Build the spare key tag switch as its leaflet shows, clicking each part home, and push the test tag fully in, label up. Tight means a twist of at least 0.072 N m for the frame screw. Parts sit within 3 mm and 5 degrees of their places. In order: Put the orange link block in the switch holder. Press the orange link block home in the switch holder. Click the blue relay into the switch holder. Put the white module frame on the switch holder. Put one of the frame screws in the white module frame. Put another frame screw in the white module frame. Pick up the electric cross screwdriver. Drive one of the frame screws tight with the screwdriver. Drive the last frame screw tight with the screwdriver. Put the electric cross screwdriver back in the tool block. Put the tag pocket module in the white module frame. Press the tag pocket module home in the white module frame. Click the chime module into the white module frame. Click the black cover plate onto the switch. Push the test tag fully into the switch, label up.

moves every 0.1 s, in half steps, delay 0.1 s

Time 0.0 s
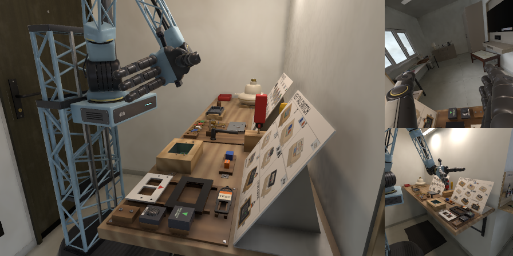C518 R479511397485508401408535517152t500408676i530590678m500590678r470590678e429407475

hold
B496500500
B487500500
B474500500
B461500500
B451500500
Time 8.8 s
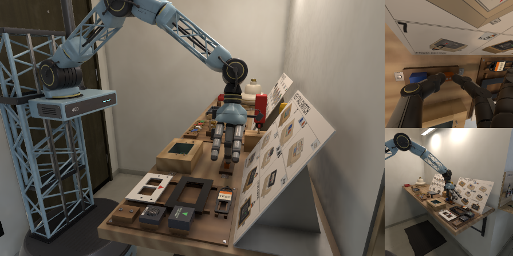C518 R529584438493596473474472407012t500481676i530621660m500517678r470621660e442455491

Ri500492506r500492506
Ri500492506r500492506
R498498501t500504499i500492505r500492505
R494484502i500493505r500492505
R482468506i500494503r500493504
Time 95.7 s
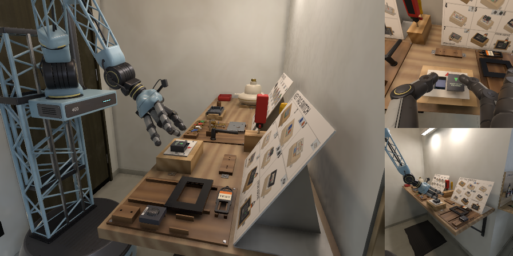C518 R485563455570568478478491403041t500466676i530625657m500531678r470624657e381416485

R494506424478482544500t500502499m500498499
R494508416481480545500t500505499i500499501m500492498r500498502
R494506414482476546500t500502500i500499500m500498500r500501500
R493508412485474547500t500503499m500496499r500499501
R492510410488470544500t500508498i500497503m500490497r500495504e538528474
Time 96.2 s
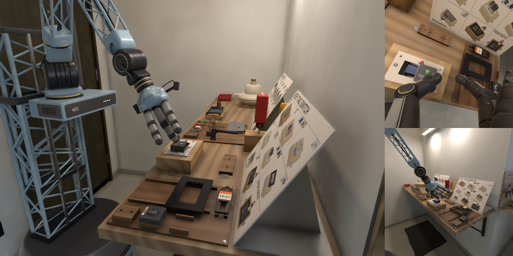C518 R483565434544586476506470405029t500472676i530623659m500524677r470625657e390417488

R490512407493466540500t500500501i500503497m500501500r500500499e528538451
R491512406496464538500t500499501r500505496e517546434
R492512408500460536500i500504496m500506502r500509492e512554423
R492512408502458532500t500498500r500505496
R491514409503456528500m500501501r500501499
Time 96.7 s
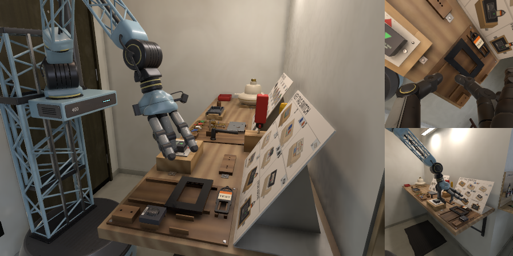C518 R480569410519597483547476415028t500473676i530624657m500525677r470625657e394430470

R491514409505454524500
R490512412507452520500
R490512414507452515500r500502498
R490512417507452512500
R492512423507452510500
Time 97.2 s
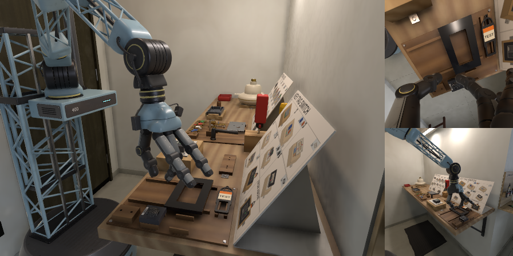C518 R478572386505600494582492444029t500472676i530625657m500525678r470623659e394449450

R491512429506454508500
R493514445505464506500
R497514467504476505500e503546470
R498510484501488502500
hold
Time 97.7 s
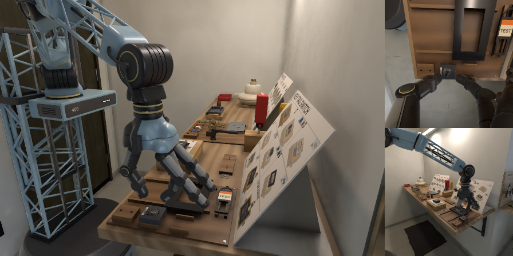C518 R476576372500600501596501474029t500472676i530625657m500525678r470623659e394462440

R500498500
hold
hold
hold
hold
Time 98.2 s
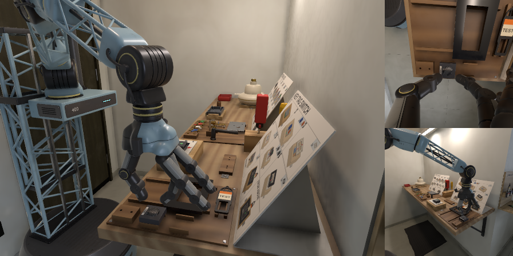C518 R476576372500600500597500474029t500472676i530625657m500525678r470623659e394462440

hold
R500510500
R500522500
R500528500
R500528500
R501522502
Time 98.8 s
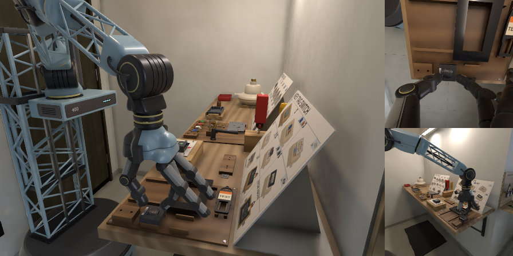C518 R476581372500600500597500474029t500472676i530625657m500525678r470623659e395465439

R503516500
hold
hold
Rt500502500m500498500r500502498
Rt500505500m500495500
Rm500495500
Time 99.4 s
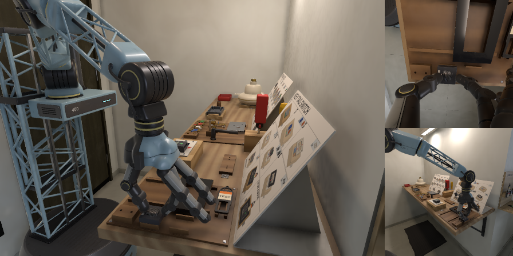C518 R476583372500600500597500474029t500473676i530625657m500525678r470623659e396466439

Rt500505500m500495500
Rt500501500m500498500
Rt500504499i500497502m500494498r500501499
Rt500506497i500493506m500490496r500496503
Ri500492506r500492506
Rt500506498i500492506r500492507
